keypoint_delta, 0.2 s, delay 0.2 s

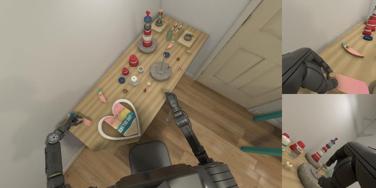R 150 831 292, -16 71 69, -31 -70 65, 16, tips 13 20 104, 13 59 105, 6 37 62, -8 34 55, -18 33 50. L -449 888 137, 61 76 21, 33 0 -94, 4, tips 13 -28 104, 13 -53 105, 5 -37 58, -8 -34 52, -17 -33 47. Base. Camera 1792, -3 94 35, 100 3 0

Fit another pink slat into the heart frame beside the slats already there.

R500500499501502498498496504t500500500i500500500m500500500r500500500l500500501 L473438389463500577449500557t501494499i501507499m500500498r500498497l500499499
